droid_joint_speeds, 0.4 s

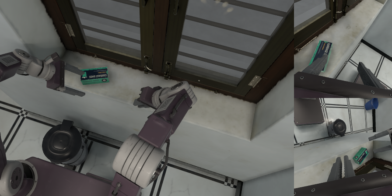R joints 12 24 98 38 66 -33, 452 -123 204, 9 56 -83, -6 83 55, 9. L joints 17 33 105 54 50 60, 493 150 128, 27 -56 -78, -90 -43 -1, 89. Torso joints 744. Camera 113 -265 1073, 39 13 -91, 31 -95 0

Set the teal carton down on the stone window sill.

[0.00, 0.00, 0.00, 0.00, 0.00, 0.00, 0.91, 0.00, -0.04, 0.05, 0.00, 0.00, -0.01, 0.19, 0.000]
